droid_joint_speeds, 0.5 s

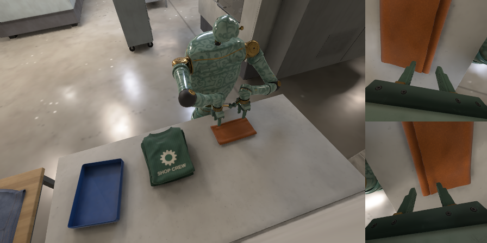R joints 107 15 -128 130 -136 72 13, 320 -76 866, 14 1 -99, 99 -2 14, 50. L joints 45 32 -67 133 98 -142 47, 324 112 868, 14 0 -99, -99 1 -14, 50. Torso joints 324. Base. Camera 971 -475 1853, -60 13 -79, 31 95 -7

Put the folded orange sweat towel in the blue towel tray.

[-0.08, -0.02, -0.04, -0.09, -0.06, -0.04, -0.01, 0.50, -0.13, -0.03, 0.04, -0.09, -0.22, 0.08, -0.19, 0.50, 0.000, 0.000, 0.000, 0.000]
